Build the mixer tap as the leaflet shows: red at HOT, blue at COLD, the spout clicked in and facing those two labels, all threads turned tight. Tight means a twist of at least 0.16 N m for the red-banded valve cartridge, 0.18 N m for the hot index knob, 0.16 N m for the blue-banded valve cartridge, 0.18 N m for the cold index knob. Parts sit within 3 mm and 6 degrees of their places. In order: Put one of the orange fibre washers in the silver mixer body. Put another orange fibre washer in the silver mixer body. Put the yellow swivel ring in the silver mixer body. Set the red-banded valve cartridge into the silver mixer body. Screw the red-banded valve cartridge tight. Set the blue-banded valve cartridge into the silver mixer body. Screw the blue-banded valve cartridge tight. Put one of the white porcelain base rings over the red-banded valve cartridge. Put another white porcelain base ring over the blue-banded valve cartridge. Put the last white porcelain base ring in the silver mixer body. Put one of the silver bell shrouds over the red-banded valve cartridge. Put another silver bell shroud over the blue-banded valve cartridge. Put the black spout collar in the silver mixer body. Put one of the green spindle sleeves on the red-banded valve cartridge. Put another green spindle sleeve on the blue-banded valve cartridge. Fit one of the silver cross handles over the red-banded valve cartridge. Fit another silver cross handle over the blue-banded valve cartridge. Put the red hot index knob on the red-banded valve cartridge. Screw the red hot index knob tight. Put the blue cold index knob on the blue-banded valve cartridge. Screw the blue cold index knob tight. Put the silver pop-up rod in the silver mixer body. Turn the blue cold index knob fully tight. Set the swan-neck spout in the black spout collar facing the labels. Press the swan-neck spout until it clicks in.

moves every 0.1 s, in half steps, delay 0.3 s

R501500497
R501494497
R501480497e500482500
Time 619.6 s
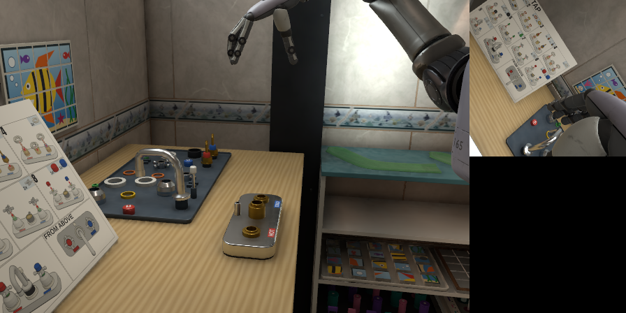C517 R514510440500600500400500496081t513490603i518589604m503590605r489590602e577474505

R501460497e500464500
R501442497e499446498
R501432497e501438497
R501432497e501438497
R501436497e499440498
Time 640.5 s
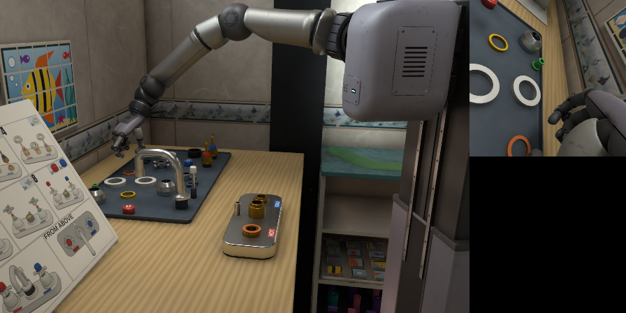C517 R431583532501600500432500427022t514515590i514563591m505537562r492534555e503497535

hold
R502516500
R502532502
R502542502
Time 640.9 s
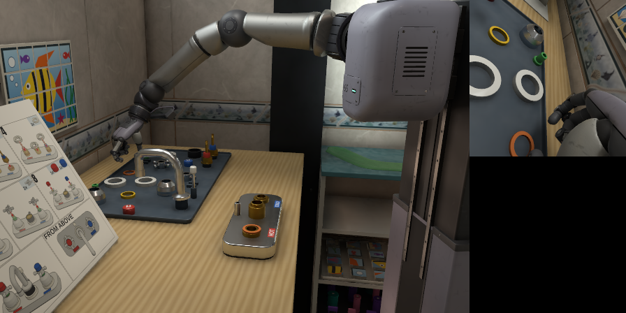C517 R431585533500600500432500427022t514515590i514563591m505537562r492534555e503499535

R502538502
R502530500
R502522498
R502516498
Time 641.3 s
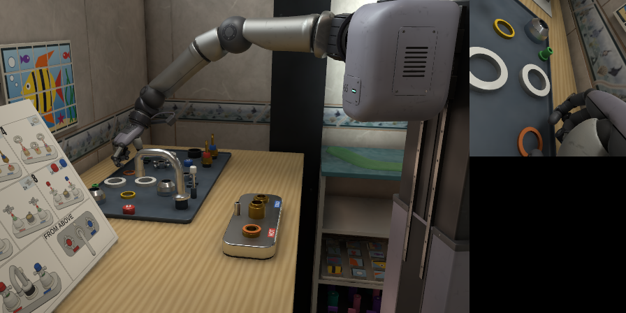C517 R431590533500600500432500427022t514515590i514563591m505537562r492534555e503503535

R502510498t500504500i500496500
Ri500495500
Rt500504500i500495500
Rt500501500i500499500
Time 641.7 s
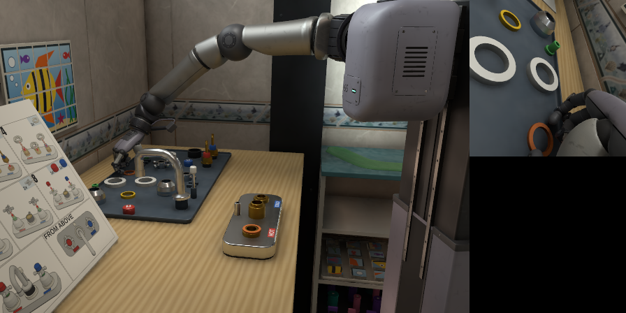C517 R431594533500600500432500427022t514515590i514562591m505537562r492534555e503508534

Ri501498499m500500499
Rt500504499i501495498m500500497r500500498
Rt500506499i501494498
Rt500506498m500500497r500500497
Rt500507498i501492498m500500497
Rr500500498
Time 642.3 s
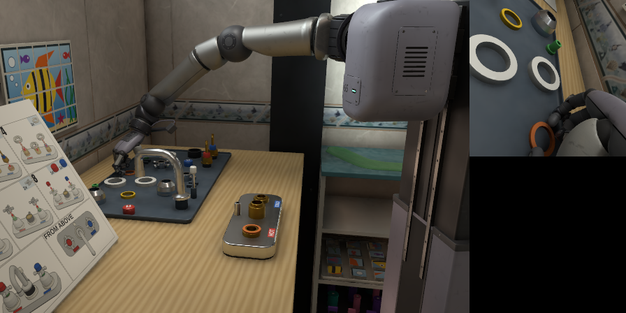C517 R431595533500600500432500427018t514518591i514559591m505537561r492534555e503508534

Rm500500497r500500498
R502486500
R502460500m500500498r500500498e498460500
R502434500m500500498r500500498
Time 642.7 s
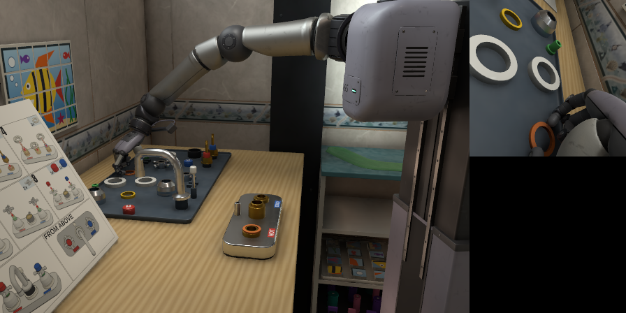C517 R431595533500600500432500427018t514518591i514559592m505537557r492534552e503508534

R502416498
R504426497
R502450500t501507498m500501499r500501499
hold
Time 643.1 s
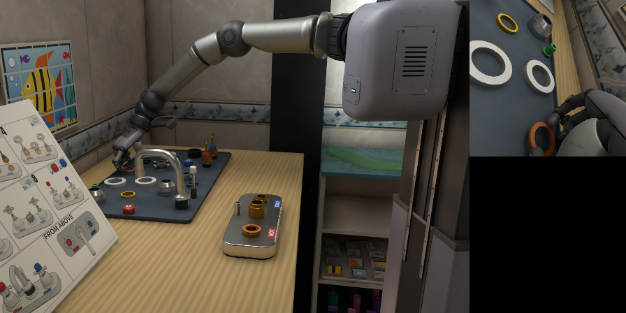C517 R431590533500600500432500427018t514518591i514559592m505537555r492534549e502504534

R502490500
hold
Rr500501499
B500500499
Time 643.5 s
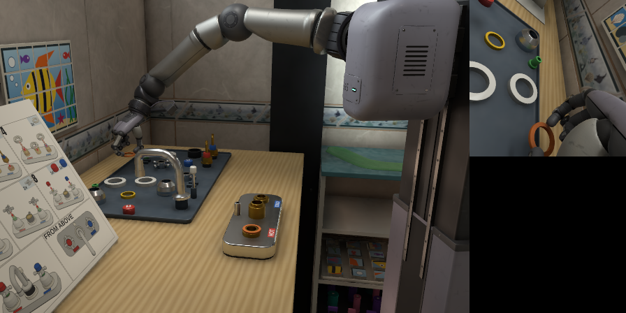C517 R431581533500600500432500427018t514518591i514559592m505538553r492535548e503496535

B497501490
B493502474
B487503456
B484504442
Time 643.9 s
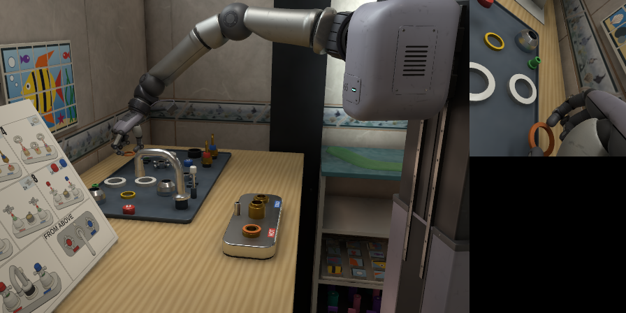C517 R431581533500600500432500427018t514518591i514559592m505538553r492536547e503495535

B481504434
B482505433
B483504440
B487504452
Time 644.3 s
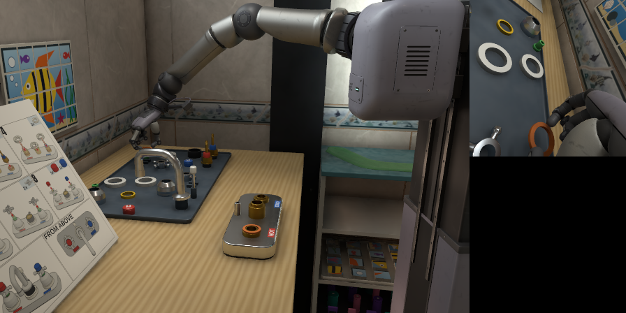C517 R443581549500600500424500435018t514518591i514559592m505538553r492536547e516495543

B492502469
hold
hold
hold
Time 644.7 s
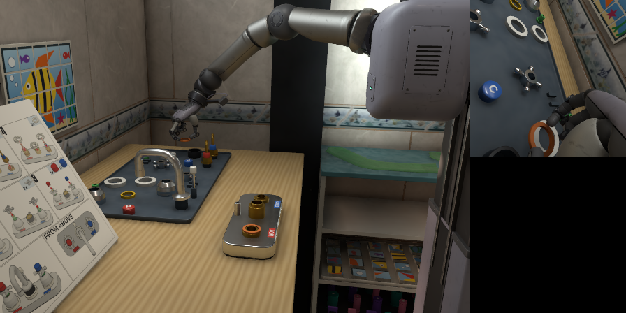C517 R467581572500600500414500449018t514518591i514559592m505538553r492536547e536495553

hold
hold
R507472487500492500500
R513450473500482500500
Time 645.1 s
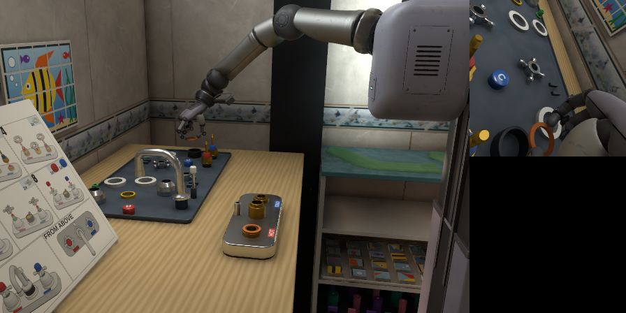C517 R469581575500600500413500451018t514518591i514559592m505538553r492536547e539495555

R524432442500472500500
R538430413500464500500
R550440388500458500500
R556454374500456500500
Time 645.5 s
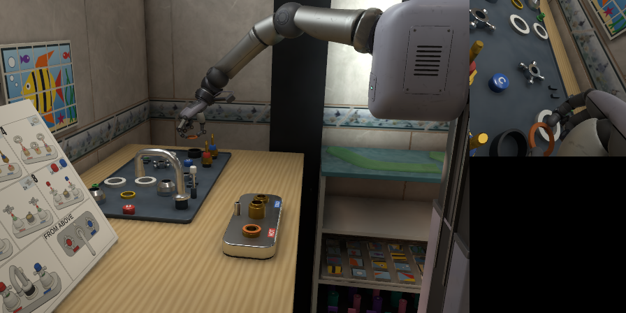C517 R470578574500600500415500448018t514518591i514559592m505538553r492536547e539493554

R559468367500456500500
R560476365500456500500e517436477
R560482365500454500500
R560486365500454500500
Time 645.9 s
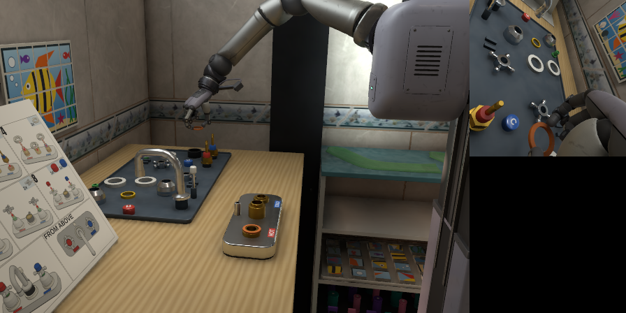C517 R476569559500600500427500431018t514518591i514559592m505538553r492536547e543478553

R562492364499454498500
R563496366499456498500
R565498365499456498500
R565498366500456500500
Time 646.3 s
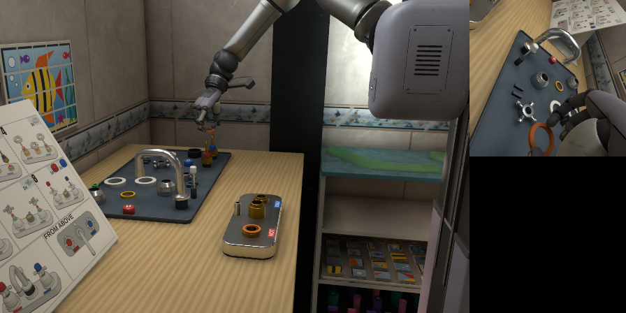C517 R485566538499600500446500416018t514518591i514559592m505538553r492536547e546469550

R565502366500456500500e486480460
R565504366500456500500
R565508366500456500500
R566512368500456500500
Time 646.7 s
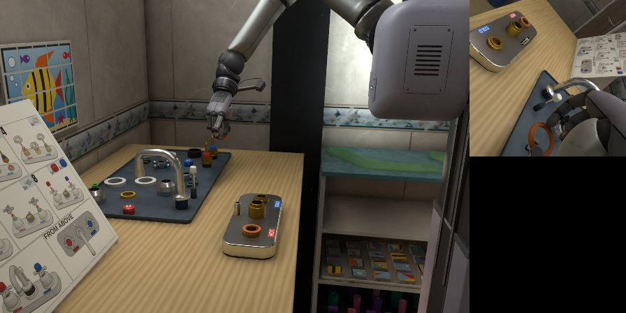C517 R495565517500600500468500405018t514518591i514559592m505538553r492536547e546464546

R567518370499456498500
R565526374499456498500
R557536389500460500500
R547546408498464501500
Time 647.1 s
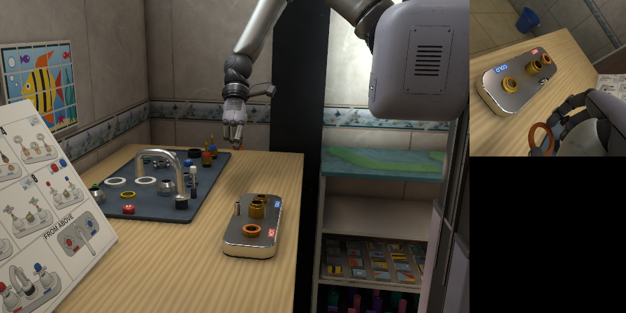C517 R505567496500600500491500400018t514518591i514559592m505538553r492536547e542462538

R532552440498474501500
R518550466
R509536486
R502518495500498500500
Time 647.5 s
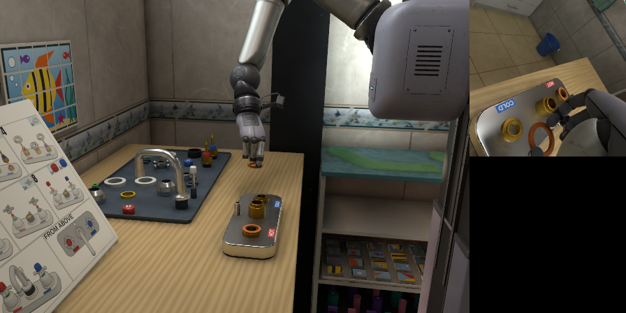C517 R514572478500600501514501401018t514518591i514559592m505538553r492536547e535466530

hold
hold
R502500499
hold
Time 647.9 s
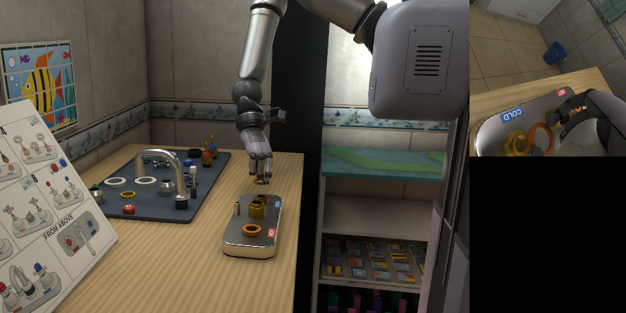C517 R516578474500600500520500402018t514518591i514559592m505538553r492536547e531472528

R504508498505500502500
R506522495518500504500
R507532492522500504500
R504534491
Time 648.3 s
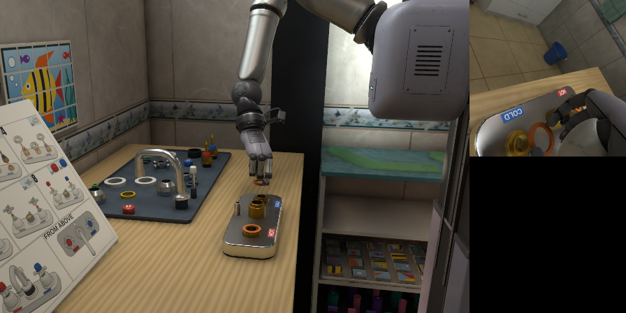C517 R516579474500600500521500402018t514518591i514559592m505538553r492536547e531472528

R502528495510500502500
R501522497
R500516500
R502510499
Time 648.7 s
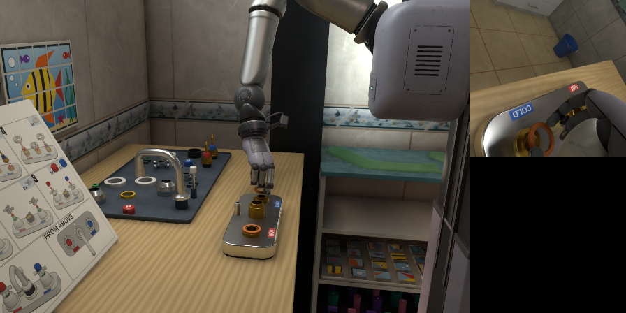C517 R517583473498600510521510403018t514518591i514559592m505538553r492536547e529472522

R502506499
R501504502
R500502504
R499502507
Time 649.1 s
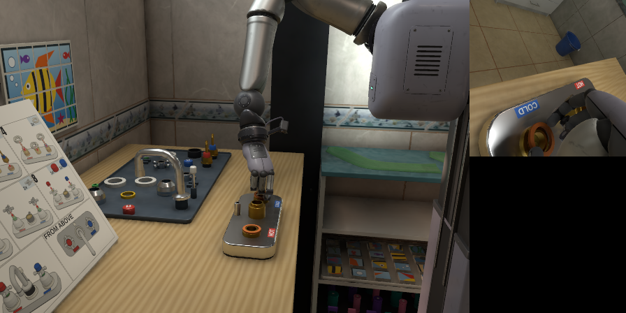C517 R517586473498599511521511403018t514518591i514559592m505538553r492536547e528474521

R499502507498500501500
R500502504493500499500e499508516
R501502502487500498500e500516530
R500502500482500496500
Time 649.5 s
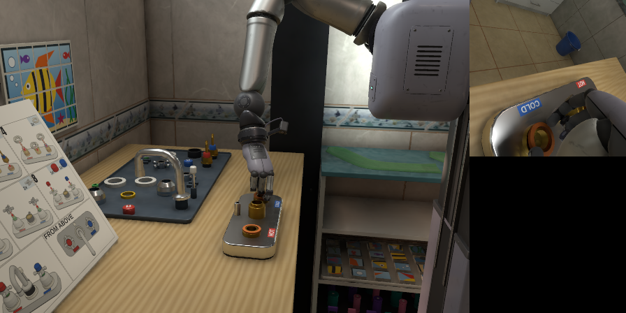C517 R517586474498599510521511403018t514518591i514559592m505538553r492536547e528475521

R501502497482500496500
hold
R501500497
hold
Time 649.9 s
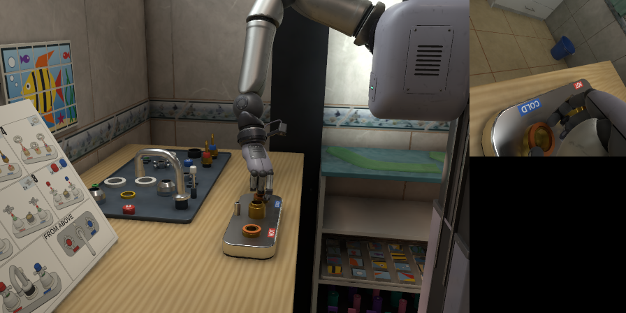C517 R517587474499600504521504402018t514518591i514559592m505538553r492536547e528477525

hold
hold
hold
hold
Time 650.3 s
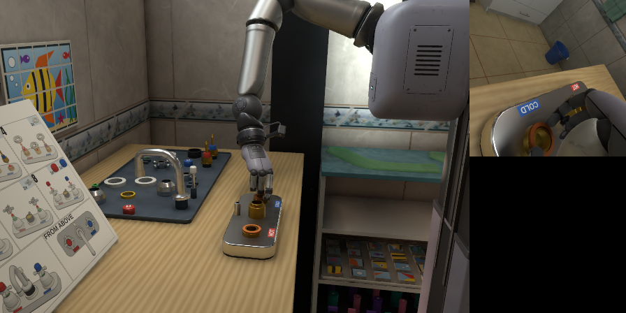C517 R517587474500600500521500402018t514518591i514559592m505538553r492536547e528479528

hold
R502500499
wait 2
Rt500504499i500496499
Rt501500500i500499500
Rt500498500i500502500
R500496500t500497500i500503500
R500472500500502500500i500504500
R497442499500506500500m500499504r500499503
R491406500500516500500m500500505r500498505
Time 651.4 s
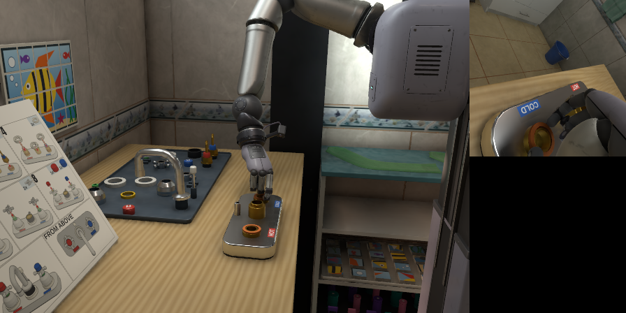C517 R517587474500600500521500402019t514517591i514559592m505538553r492536547e528479528

R483380502500526500500t499501499m500500505r500498505
R463368508500534500500m500500505r500499505e569394493
R443370512500538500500i500500499m500499504
R416386517500538500500
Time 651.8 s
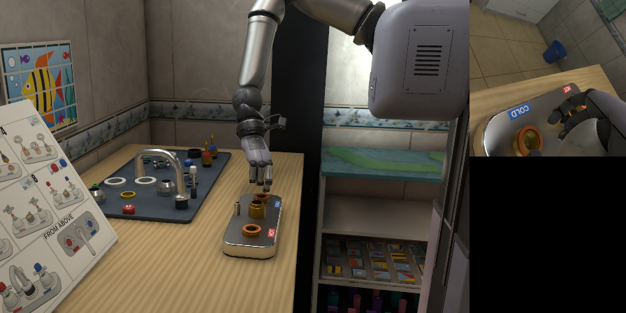C517 R516580474500600500518500402023t514515591i514563592m505537556r492535550e531473529

R396406521500538500500r500500501
R376428527500538500500m500500501
R366446529500538500500r500500501
R359466533500538500500e472516465
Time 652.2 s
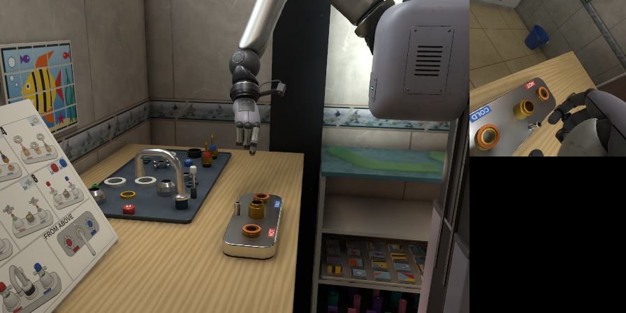C517 R509560476500600500499500400022t513516590i514563591m505536562r492533554e541458527

R358480531500538500500
R357496532501538502500
R357508532501538502500
R358522531501538502500
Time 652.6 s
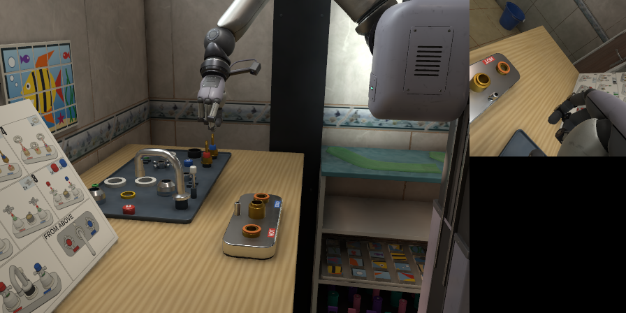C517 R489550481500600500478500402021t513516590i514563591m505536562r492533555e541456523

R363536531501538502500
R371558529501538502500
R382578526501538502500
R403602522501540502500
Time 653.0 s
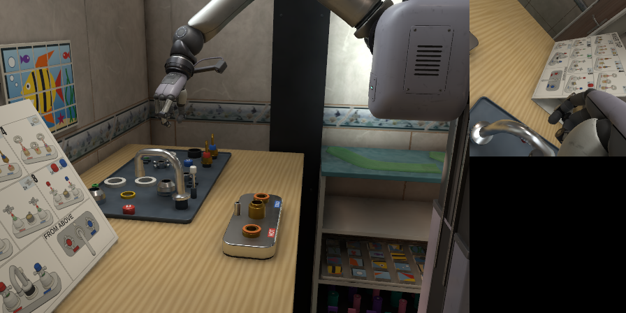C517 R466551486500600500459500409021t513516590i514563591m505536562r492533556e533465518

R425618517501538502500
R451622510501536502500
R471614506501530502500
R488594502501522502500
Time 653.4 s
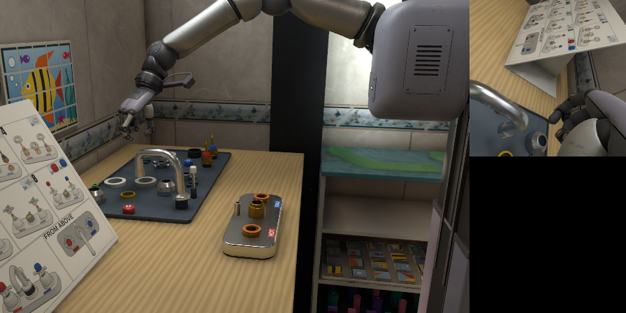C517 R446561490501600500441500419021t513516590i514563591m505536562r492533556e524483514

R496572500501514502500
R500544500
hold
R502508499
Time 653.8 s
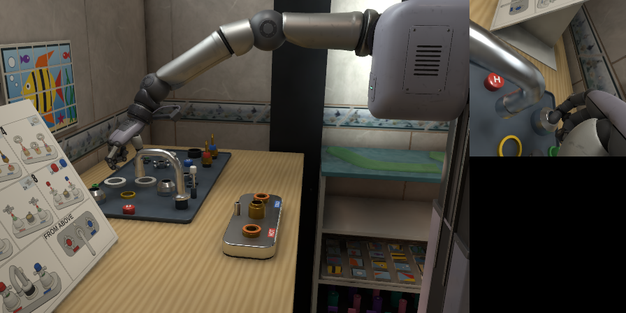C517 R440579492501600500428500431021t513516590i514563591m505536562r492533556e521501511

hold
hold
hold
R502514499
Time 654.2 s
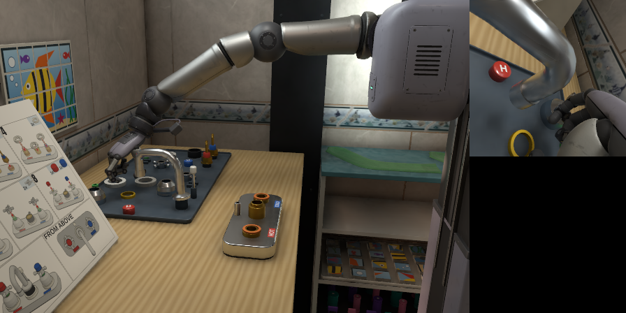C517 R439585492500600500426500433021t513516590i514563591m505536562r492533556e521506511

R502530499
R503540501
R502538499
R502530499
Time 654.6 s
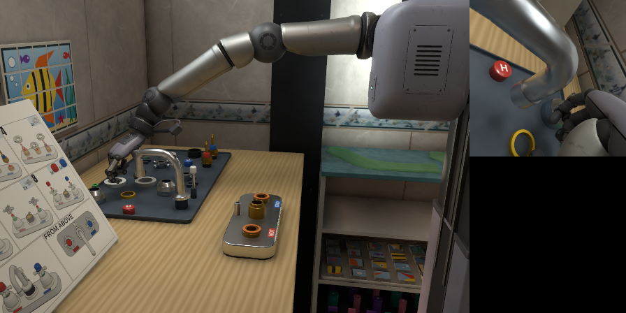C517 R439585492500600500426500433021t513516590i514563591m505536562r492533556e521507511

R502522499
R502516499
R502510499t501504500i500496500
Rt501505500i500495500
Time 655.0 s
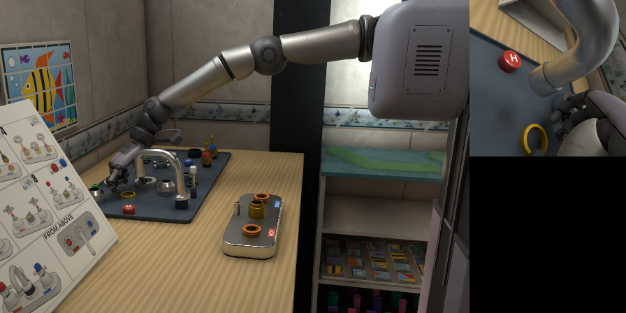C517 R439591492500600500426500433021t513516590i514563591m505536562r492533556e521515510

Ri500495500
R502500499t500501500i500500501
Ri501498499m500500499r500500499
Rt500503499i501495498m500500498r500500498
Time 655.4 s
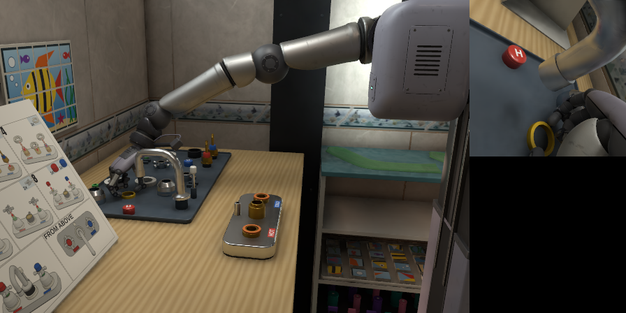C517 R439594492500600500426500433017t514519590i514560591m505536562r492533556e522519510

Rm500500497r500500497
Rt500505499i500494499m500500497
Rt501506498i501493498m500500497r500500498
Rt501507498m500500497r500500498
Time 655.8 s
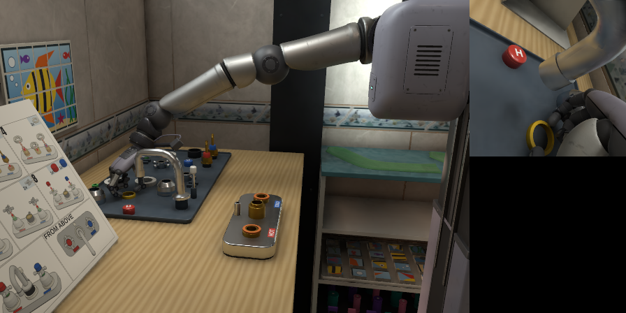C517 R439594492500600500426500433017t514518591i514560591m505536561r492534554e522519510

Rr500500498
R502484499m500500497r500500498
R502458499
R502420499t500507498m500500498r500500498
